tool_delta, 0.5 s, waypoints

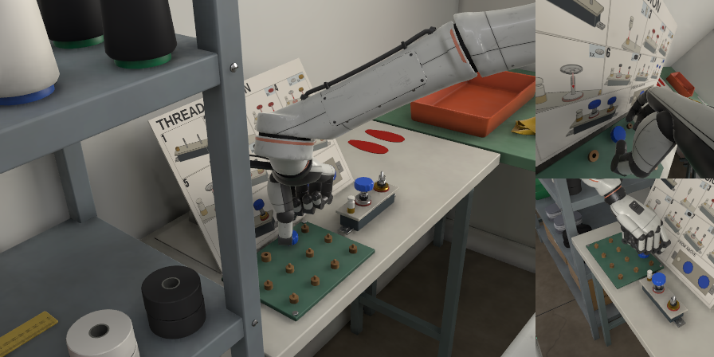R 12 621 927, 0 100 0, 19 0 98, 28, tips 23 32 155, 23 101 156, 9 62 105, -14 57 94, -30 55 84. Base. Camera 656, -2 48 88, 100 5 0

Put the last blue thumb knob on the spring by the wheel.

R501498527t499501500i500500500m500500500r500500500l500500500 B500500500
